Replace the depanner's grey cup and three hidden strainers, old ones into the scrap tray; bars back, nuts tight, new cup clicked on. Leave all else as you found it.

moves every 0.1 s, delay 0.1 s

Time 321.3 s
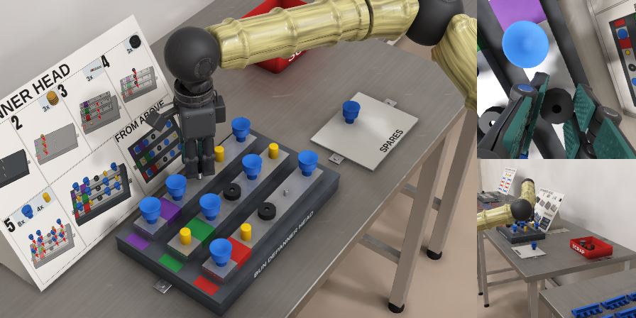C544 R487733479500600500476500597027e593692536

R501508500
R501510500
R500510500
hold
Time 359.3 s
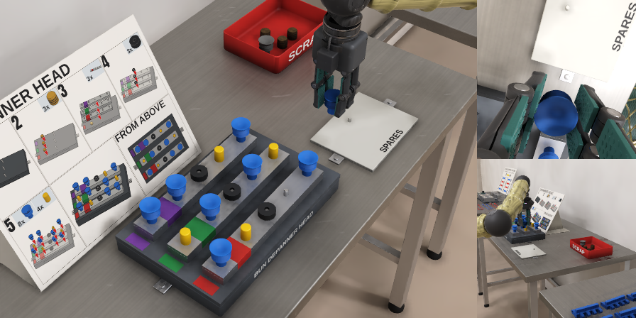C544 R544722502501600501581500442032e654689549

R473498450e462477492
R473499450e460476490
R472499450e459474487
R472499450e458476485
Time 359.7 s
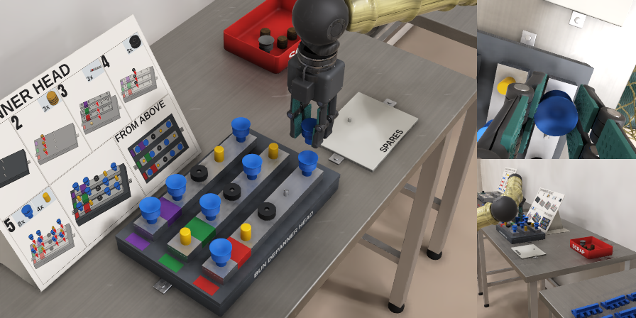C544 R532721481501600501581500442032e636678544

R476507457e464484488
R484519470e475495494
R492525484
R497521494
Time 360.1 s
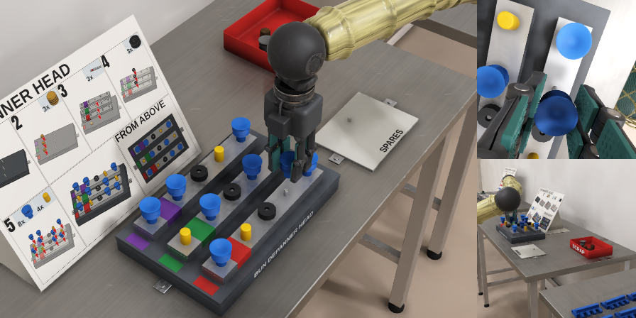C544 R527728470501600500581500442032e624674540

R499512499
R500505500500500501500
hold
hold
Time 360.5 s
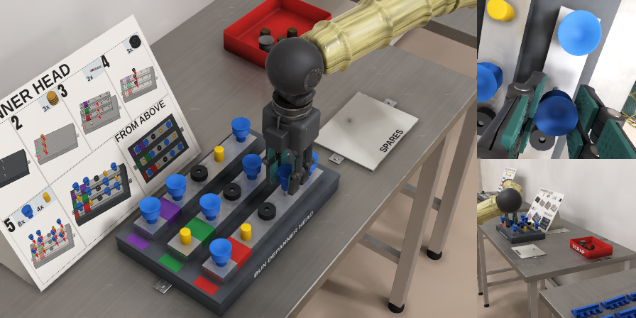C544 R526731470500600500581500442032e624675541

hold
R500503500
R500507500
R500508500
R500506500
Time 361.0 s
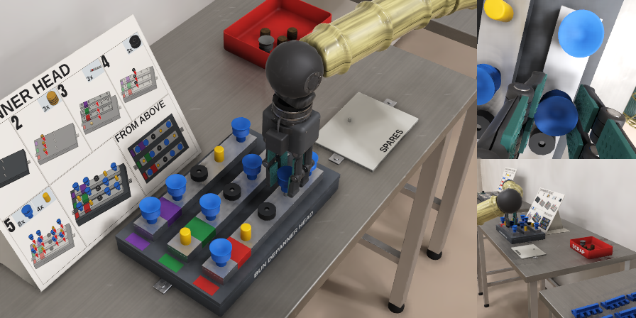C544 R526733470500600500581500442032e624676541

R500506499
R500508499
R500506500
hold
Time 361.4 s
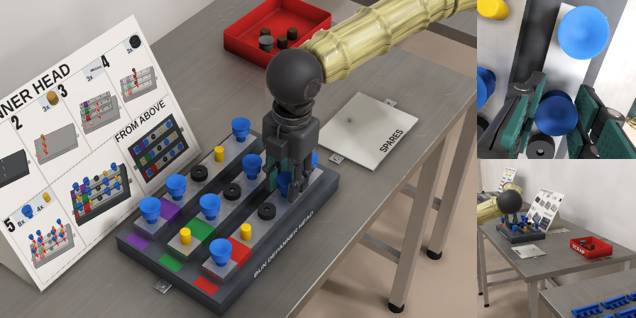C544 R526736470500600500581500442032e624676541

hold
R500506500
R500510500
R500514500e498508503
R500518500
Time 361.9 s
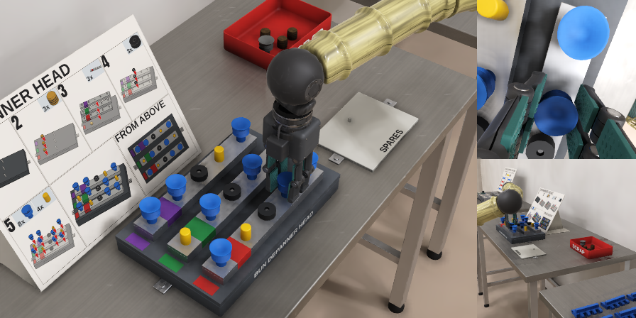C544 R526736470499600500581501442032e624677542

R500517500
hold
R501505501
R501500501
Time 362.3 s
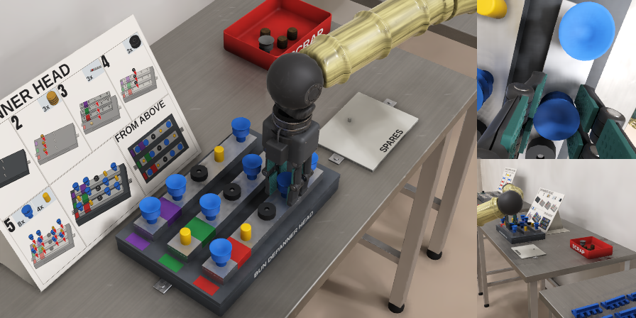C544 R526738470499600500581501442031e623677542

R501499501
hold
hold
R501498500
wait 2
R501499501500500499519
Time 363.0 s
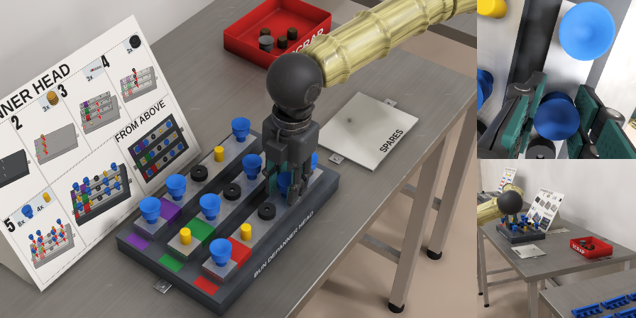C544 R526738470500600500581501442032e623677542

R501498501
R500486500
R501470498500500500539e503491497
R505454495e506486495
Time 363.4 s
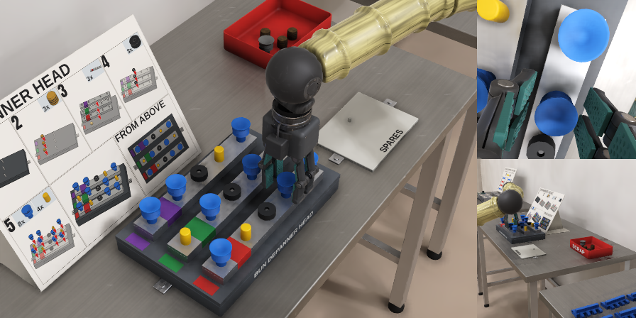C544 R527729470500600500581500442074e624675541

R512447491e509481493
R522448483e512479492
R530455477e514481493
R528467479e512486495
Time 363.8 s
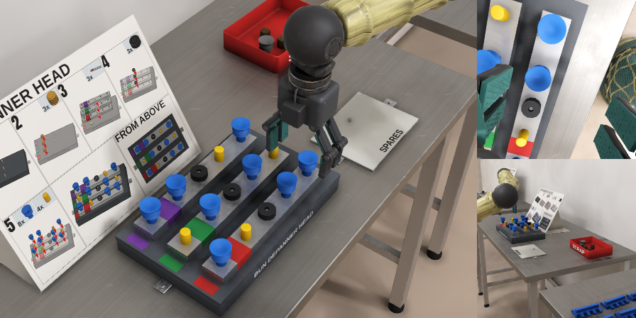C544 R537708462499600500581501442090e629667538

R520478485
R510490492
hold
hold
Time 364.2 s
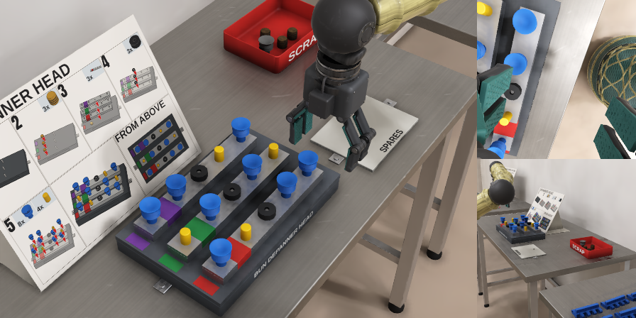C544 R541704459500600500581501442090e632664537

hold
hold
hold
hold
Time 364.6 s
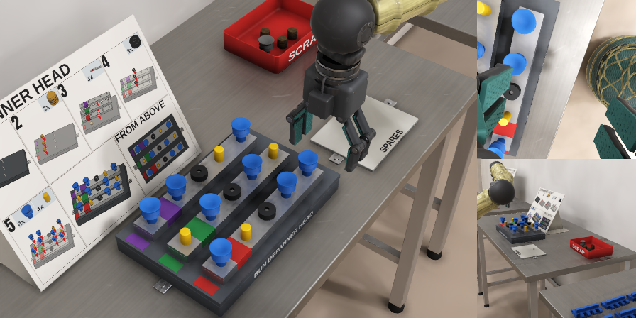C544 R541704460500600500581500442090e631664537

hold
hold
hold
hold
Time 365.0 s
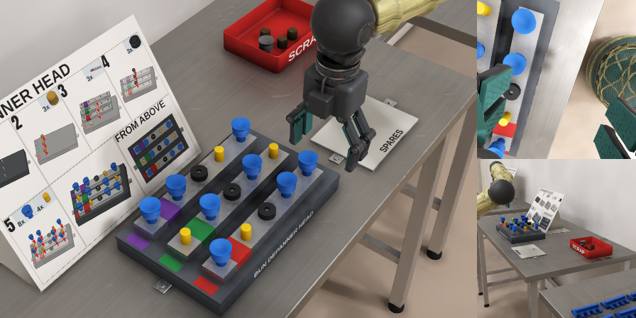C544 R541704460500600500581500442090e631664537

hold
hold
hold
hold
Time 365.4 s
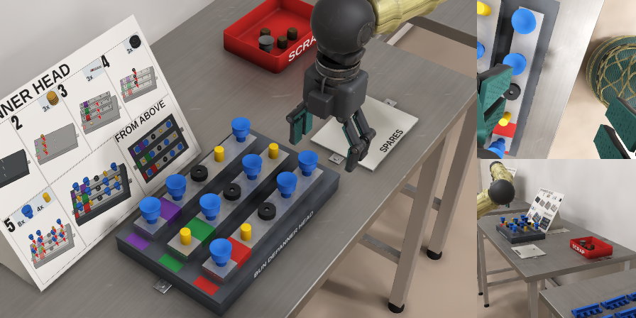C544 R541704460500600500581500442090e631664537

done
